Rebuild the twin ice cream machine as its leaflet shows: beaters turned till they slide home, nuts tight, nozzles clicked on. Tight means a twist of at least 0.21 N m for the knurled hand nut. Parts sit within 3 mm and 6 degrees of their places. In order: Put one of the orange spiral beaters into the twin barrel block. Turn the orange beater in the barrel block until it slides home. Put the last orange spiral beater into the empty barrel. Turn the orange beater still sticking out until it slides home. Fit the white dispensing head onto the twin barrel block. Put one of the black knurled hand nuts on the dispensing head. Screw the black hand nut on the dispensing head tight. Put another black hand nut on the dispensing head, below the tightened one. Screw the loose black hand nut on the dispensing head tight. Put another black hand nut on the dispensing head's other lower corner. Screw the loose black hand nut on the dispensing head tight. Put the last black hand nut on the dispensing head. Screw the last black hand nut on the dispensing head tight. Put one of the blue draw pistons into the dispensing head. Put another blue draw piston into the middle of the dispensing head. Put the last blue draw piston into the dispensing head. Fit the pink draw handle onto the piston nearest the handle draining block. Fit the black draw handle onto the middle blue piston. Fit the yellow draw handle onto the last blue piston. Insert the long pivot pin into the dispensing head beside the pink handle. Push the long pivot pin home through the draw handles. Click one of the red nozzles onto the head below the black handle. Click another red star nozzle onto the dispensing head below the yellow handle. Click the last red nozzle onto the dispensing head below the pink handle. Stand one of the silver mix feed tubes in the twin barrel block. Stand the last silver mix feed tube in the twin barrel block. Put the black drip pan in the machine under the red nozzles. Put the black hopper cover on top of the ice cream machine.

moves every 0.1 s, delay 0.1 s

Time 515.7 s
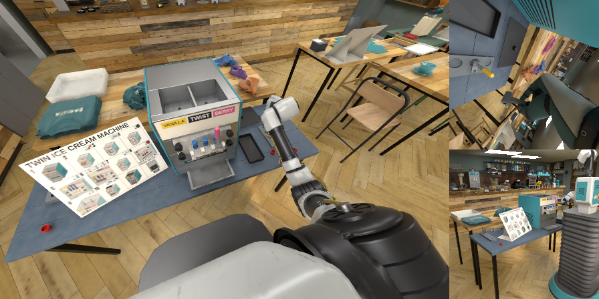C554 R569617403569543559428530562001t515535624i516557625m507545563r490543556l478542551e567616290 E480552

B487512500
B478520501
B470527501
B463533500
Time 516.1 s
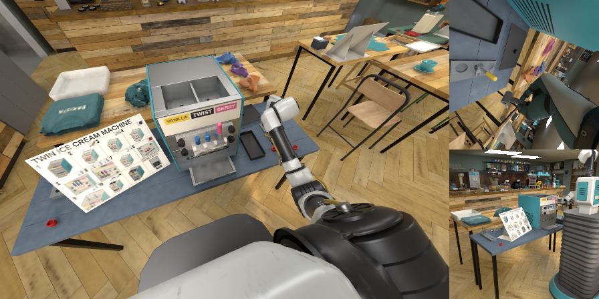C554 R568617402569543559428530562001t515535624i516557625m507545563r490543556l478542551e566616288 E480552

B459537500
B457539501
B457538501
B460536501
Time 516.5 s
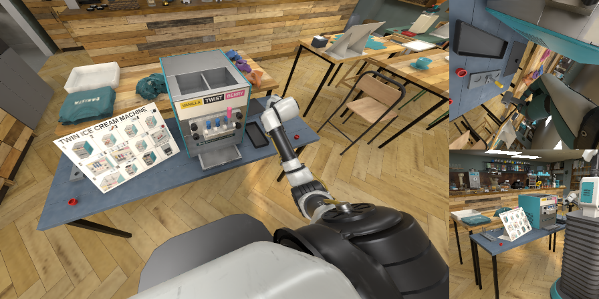C553 R569616403569543559428530562001t515535624i516557625m507545563r490543556l478542551e567616291 E480552

B465532501
B471525500
B479518500
B489510500
